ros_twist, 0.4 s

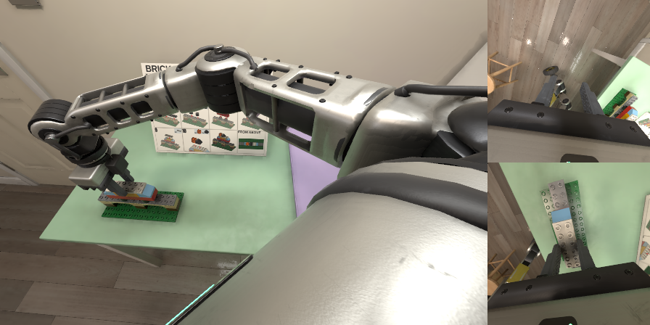R 476 57 122, 1 0 -100, 75 -66 0, 31. L 279 400 247, 1 0 -100, 88 -48 0, 46. Base. Head -37 53. Camera 98 -45 534, 48 -37 -80, -60 -80 0

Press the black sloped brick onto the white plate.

right_twist: {linear: {x: 0.001, y: -0.001, z: 0.003}, angular: {x: -0.01, y: 0.00, z: 0.00}}
right_gripper: {position: 0.046}
left_twist: {linear: {x: 0.000, y: 0.000, z: 0.000}, angular: {x: 0.00, y: 0.00, z: 0.00}}
left_gripper: {position: 0.046}
cmd_vel: {linear: {x: 0.000, y: 0.000}, angular: {z: 0.000}}
head: {pan: 0.00, tilt: 0.00}
